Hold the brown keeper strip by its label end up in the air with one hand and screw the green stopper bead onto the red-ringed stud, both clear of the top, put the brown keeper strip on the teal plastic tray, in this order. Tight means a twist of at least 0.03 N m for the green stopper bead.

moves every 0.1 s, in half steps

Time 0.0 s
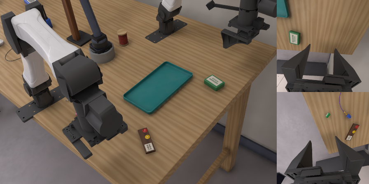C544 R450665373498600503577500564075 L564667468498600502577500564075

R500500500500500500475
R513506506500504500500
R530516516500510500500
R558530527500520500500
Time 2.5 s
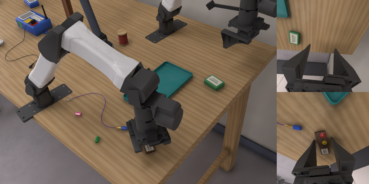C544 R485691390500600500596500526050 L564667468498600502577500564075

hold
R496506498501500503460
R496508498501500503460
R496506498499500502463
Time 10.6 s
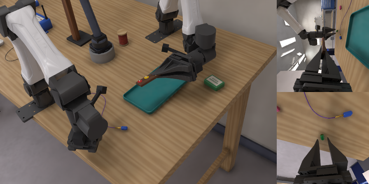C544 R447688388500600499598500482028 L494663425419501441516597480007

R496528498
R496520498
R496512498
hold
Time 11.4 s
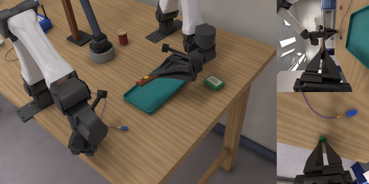C544 R447691388500600499598500482011 L494663425419501441516597480007

hold
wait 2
R502480505501498498500 L498502499
R507454508499494493500
R516430509491484481500 L497500501
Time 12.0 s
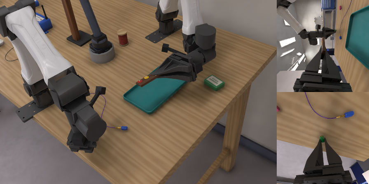C544 R448686389502600499599498484011 L494663426419501441516597481007

R527422517483472466500 L497498501500502500500
R537420530474458451500 L497496501499502502500
R540426542471448443500 L497494501
R540434547466442440500 L497492501499502502500
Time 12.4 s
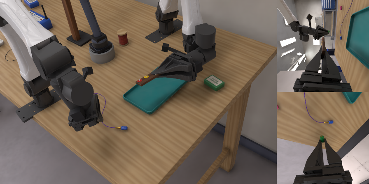C544 R455671394536593488593466515011 L494663426419501442515597480007

R540438547461438440500 L497492501499502502500
R542440548457438441500 L497490503498502504500
R542440548452438441500 L495488502498502504500
R541444550448438441500 L495488502498504504500
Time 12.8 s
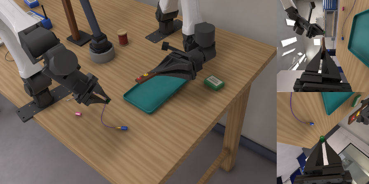C544 R463660403573567487560446560011 L494661426418499442513597480007

R538448551444438444500 L497490503500504504500
R537454550442440445500 L497490501
R537458550440442444500 L497492501
R536460552435444444500 L497492501499502502500
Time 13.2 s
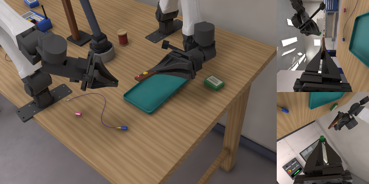C544 R470651412595533500512463592011 L494660426418497443511597480007

R536462552434446443500 L497490501498502504500
R534468551435450446500
R533476548437456449500 L497496501
R534488542448466459500 L497498501
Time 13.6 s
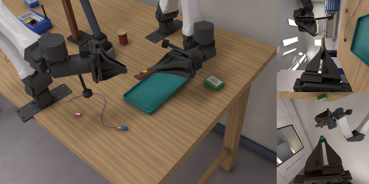C544 R477646421597504523477506597011 L494658426418496443509597480007

R536498532463476470500
R533506519479486484500
R526506510491494491500
R515506507 L497498501
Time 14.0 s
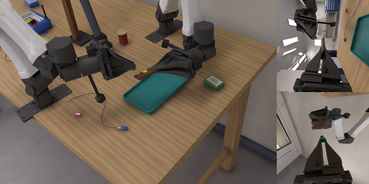C544 R482646424595496531471522593011 L494658426418496443509597480007

hold
hold
hold
R500504500
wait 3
R504506500
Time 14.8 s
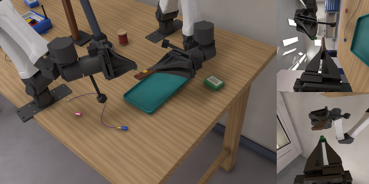C544 R483646424595496531471522593011 L494658426418496443509597480007

R506512501499502502500
R508516502
R505516502499502502500
R504516500
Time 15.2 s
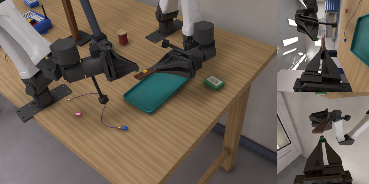C544 R484648424595497530471522593011 L494658426418496443509597480007

hold
R500506500
hold
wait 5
R500504500
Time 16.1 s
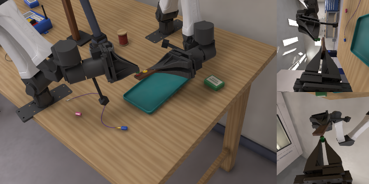C544 R484649424595497530471521593011 L494658426418496443509597480007

R500506500
R499506502499500502500
hold
R500506500
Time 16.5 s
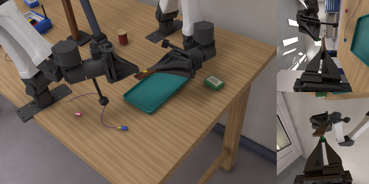C544 R484650424595498530471521593011 L494658426418496443509597480007

hold
R500506500
R500506500499500502500
hold
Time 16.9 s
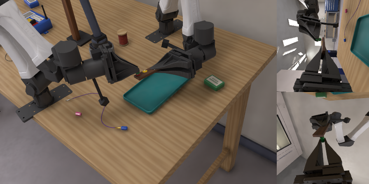C544 R484650424595498530471522593011 L494658426418496444509597480007

hold
R500508500
hold
hold
R500508500501500503523
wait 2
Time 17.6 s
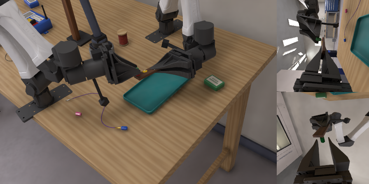C544 R484651424595498530471522593034 L494658426418496444509597480007

hold
R501498503498500504500
R502486505496500509500 L498500499500502500500
R503470508493498516500
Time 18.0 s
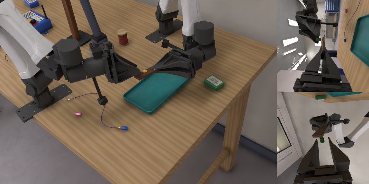C544 R484650425595503530470521593034 L494658426417496444509597480007

R504458511489494524500 L498500499500500500500
R504468511485486533500
R504492506479474541500 L498504499501498498500
R503510503474464547500 L498508499
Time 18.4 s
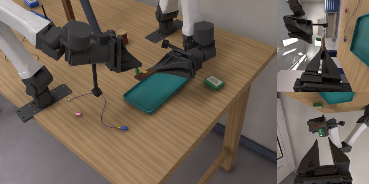C544 R485646426588528539455523586034 L494659426418497443510597480007

R503518508469456549500 L500506500
R500520509462454549500 L500504500501500498500
R497520507456450548500 L497508501500500496500
R495522502451450546500 L498508499
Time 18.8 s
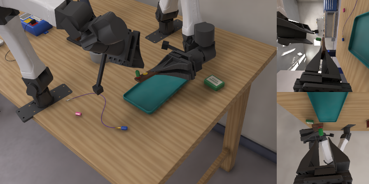C544 R485650427559564549424522561034 L494661426418498443512597480007

R495524498445448543500 L498506499499498497500
R491524496440448539500 L498504499499498497500
R493522492437446533500 L500506500
R493520490434444525500 L500504500500498496500
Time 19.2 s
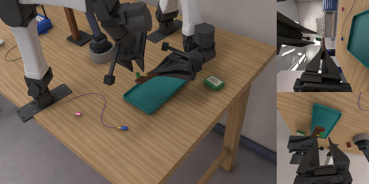C544 R484655426526591532405519523034 L494662426418499442513597480007

R495520487429442520500 L500506500
R497518488429444511500 L500506500502498496500
R502510486430446503500 L500506500
R503508488443452500500 L501504498
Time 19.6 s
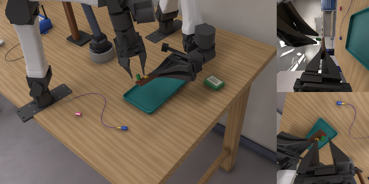C544 R484658423514599494403513480034 L494663426419501441515597481007

R503504493460464497500 L496502498499500497500
R502500496476478495500
L501502498
hold
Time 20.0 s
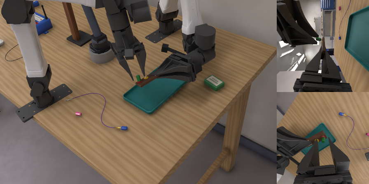C544 R484658422517597482406510466034 L494664426419502441516597481007

hold
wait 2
R499508502497500501496
R499514502496500500476
R499514502
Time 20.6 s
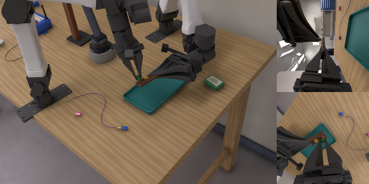C544 R484659423517597481406510466012 L494664426419502441516597481007

hold
hold
R499506502502506501500
R500506500509546491500
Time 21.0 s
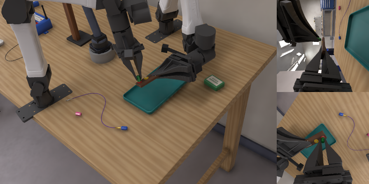C544 R484659422517597480405511470011 L494664426419502441516597481007

R500504500516592483500
R498504499522622477500
R500504500524632476500
R499504502525632474500
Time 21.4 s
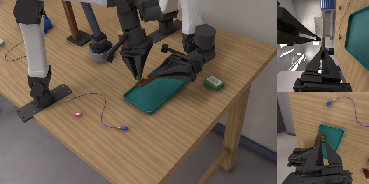C544 R484659422517597480415524546011 L494664426419502441516597481007

R501502503525632474500
R501502503524632476500
R501502503524632476500
R501500503523632473500
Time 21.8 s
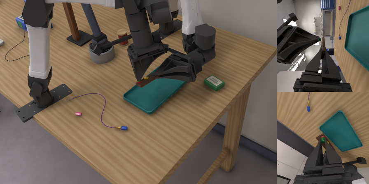C544 R483660422516597481485522596011 L494664426419502441516597481007

R501498503524630471500
R501500503524632471500
R503500503526632472500
R503500503523630473500
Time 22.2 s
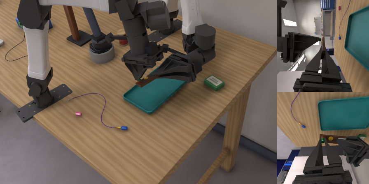C544 R483660422517597480567503574011 L494664426419502442516597481007

R503500503523630473500
R503500503524630471500
R503500503524632471500
R503500503524630471500
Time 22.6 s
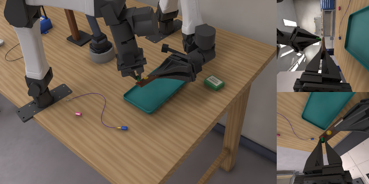C544 R483660422516597480598483497011 L494664426419502442516597481007

R505500504523622473500
R505500504515580481500
R503500499507538490500
hold
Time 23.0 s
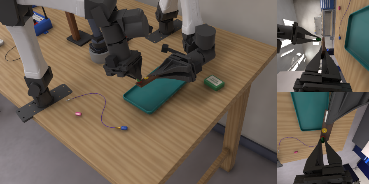C544 R484660422517596480584475451011 L494664426419502441517597481007

hold
R501500503493452510512
R502502501486404520500
R504502502479374526500
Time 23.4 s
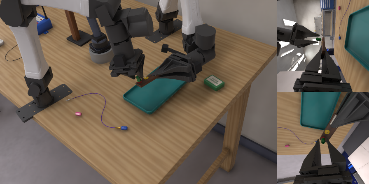C544 R484660423517597481597481488023 L494664426419502441517597481007

R501500498477370527500
R499500497477368527500
R500500500479368528500
R502500501479368528500
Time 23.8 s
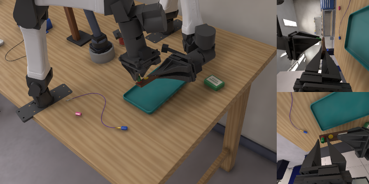C544 R483660423517597481573501569023 L494664426419502441517597481007

R502500501477370527500
R503502499477370527500
R503502499477368527500
R503500499477368527500
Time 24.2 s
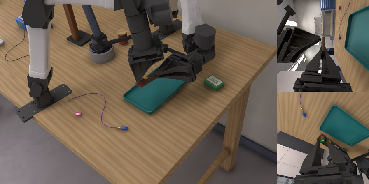C544 R484660422517597481494521598023 L494664426419502441517597481007

R503498499476368524500
R500500500475368526500
R497498501477370527500
R500496500478370525500
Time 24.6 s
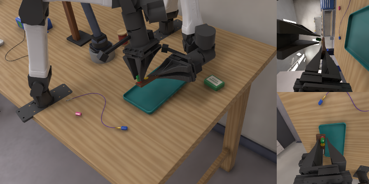C544 R484660423516597481420524554023 L494664426419502441517597481007

R500496500476370524500
R500496500476368524500
R500498500478386523487
R500500500494466508500
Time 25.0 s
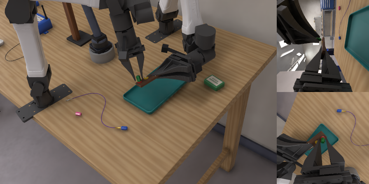C544 R484660422517597480403512479012 L494664426419502441517597481007

R500500504509554489500
R500500500519612478497
R498500499522628475500
R499500502522630475500
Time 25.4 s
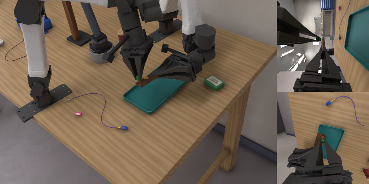C544 R484660422516597480415524546011 L494664426419502442516597481007

R499500502523630473500
R500500500523632473500
R502498501523632473500
R501496503523632473500
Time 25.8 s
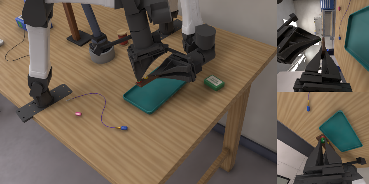C544 R483660422516597481485522596011 L494664426419502442516597481007

R501494503523632473500
R502496501523630473500
R504498502524630471500
R504498502524630471500
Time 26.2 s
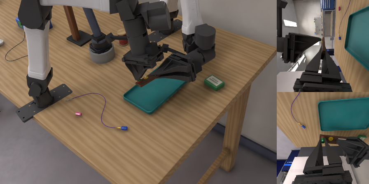C544 R483660422516597481567503574011 L494664426419502442516597480007

R504498502524630471500
R504498502523630473500
R504498502521630472500
R504498502521630472500
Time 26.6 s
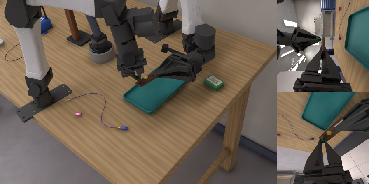C544 R483660422516597480598483497011 L494664426419502442516597480007

R505498504521620472500
R505498504514580480500
R503498499507538490500
hold
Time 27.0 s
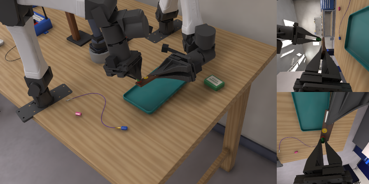C544 R483660422516597481584476451011 L494664426419502442516597480007

hold
R504498502492452507512
R503498499484404517500
R502498501478374525500
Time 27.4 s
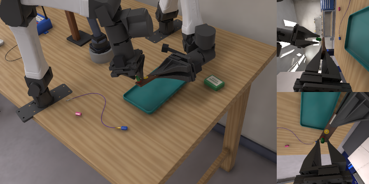C544 R484660423517597481597481489023 L494664426418502442516597480007

R502500501477370527500
R501500498477370527500
R500500500479370528500
R500500500477368527500
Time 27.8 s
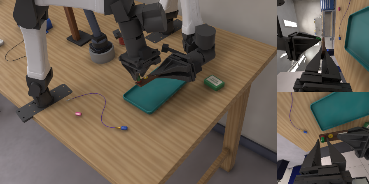C544 R484660423517597481572501569023 L494664426418502442516597480007

R500502500477370527500
R500502500477370527500
R503502499477368527500
R504500500477370527500
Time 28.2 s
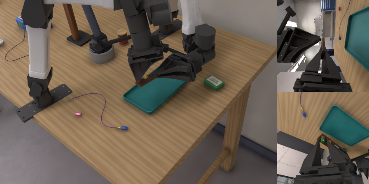C544 R484660423517597481494521598023 L494664426418502442516597480007

R503498499475370526500
R500500500477368527500
R498500499477370527500
R500496500476370524500
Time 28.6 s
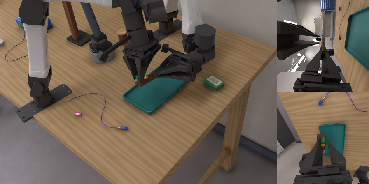C544 R484660422516597481419524554023 L494664426418502442516597480007

R502496501476370524500
R500496500478370525500
R501498498481386522487
R499500502495466506500
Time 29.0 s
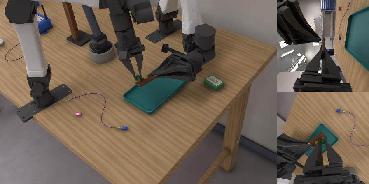C544 R484659422517597480403512479012 L494664426419502442516597480007

R500500504509554489500
R499500502519612478497
R500500500522628475500
R500500504523630473500
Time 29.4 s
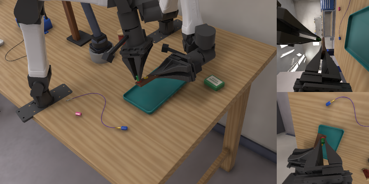C544 R483660422516597480415524547012 L494664426419502442516597480007

R503500503523632473500
R503500503523630473500
R503498503524630471500
R505496504524630471500
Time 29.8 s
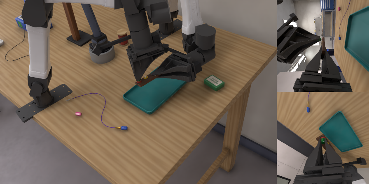C544 R483660422516597481486522597012 L494664426418502442516597480007

R505494502524630471500
R505494502522630471500
R506496501522630471500
R506496501524632471500
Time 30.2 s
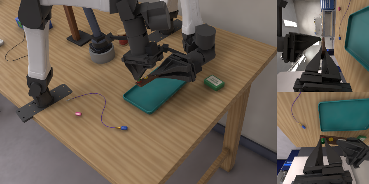C544 R483660422516597481566504575012 L494664426419502442516597480007

R506496501525632470500
R504496500522632471500
R504496500522630471500
R504496502521630472500
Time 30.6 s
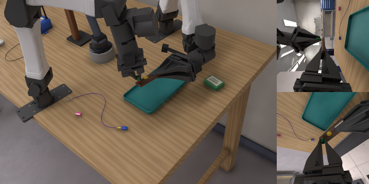C544 R483660423516597481598483497012 L494664426419502442516597480007

R504496502521622474500
R503498499514584480500
R501498498
R501498498502510496500
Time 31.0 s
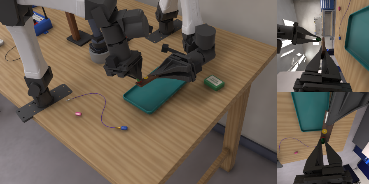C544 R484660423517597481584475451012 L494664426419502442516597480007

hold
hold
R499498502491452509511
R498498499485404519500
R500498500477374527500
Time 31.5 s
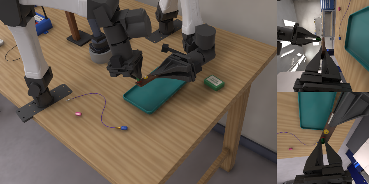C544 R483660423517597481595479477012 L494664426419502442516597480007

R500498500477368527500
R502496496477370527500
R502496496478368525500
R501498498478368525500
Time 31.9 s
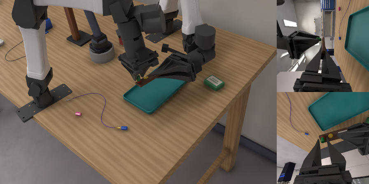C544 R484660423517597481580498561023 L494664426419502442516597480007

R500500500477368527500
R503502499477370527500
R504504500477370527500
R503502499477370527500
